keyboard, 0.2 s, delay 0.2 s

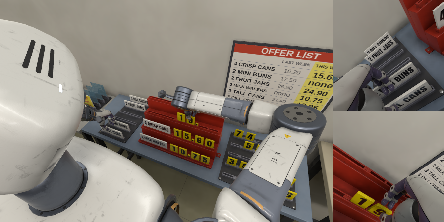R 71 566 577, 2 100 4, 49 -5 87, 13, tips 15 31 124, 24 58 126, 6 59 125, -10 41 59, -22 40 54. L -371 685 656, 2 100 3, -44 4 -90, 26, tips 15 -26 124, 24 -67 126, 7 -67 125, -10 -40 66, -22 -39 59. Base. Camera 1571, -5 67 74, 100 8 0

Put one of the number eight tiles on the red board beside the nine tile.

R> d28 f7 s28 z14 ring 0 0 2 little 0 0 2
